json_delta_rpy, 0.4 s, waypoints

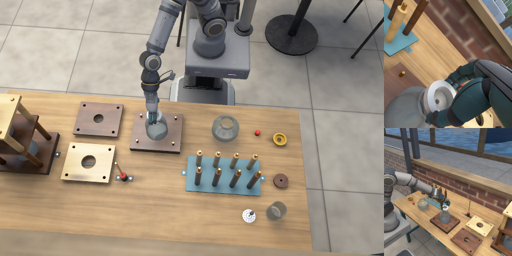R 451 -197 173, 0 0 -100, 100 0 0, 50, tips 13 7 105, 17 70 105, 3 70 105. Base. Camera 1012 -47 1206, -45 0 -90, -6 100 3

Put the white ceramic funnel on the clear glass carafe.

{"arm": {"position": {"x": -0.4, "y": 0.4, "z": -12.3}, "grip": 0.44, "thumb": {"thumb_x": 0.2, "thumb_y": 21.0, "thumb_z": -3.0}, "index": {"index_x": -0.2, "index_y": -13.4, "index_z": -2.0}, "middle": {"middle_x": 0.9, "middle_y": -8.4, "middle_z": -2.1}}, "base": {"forward": 0.1, "left": 0.0, "turn_left": 0.0}}
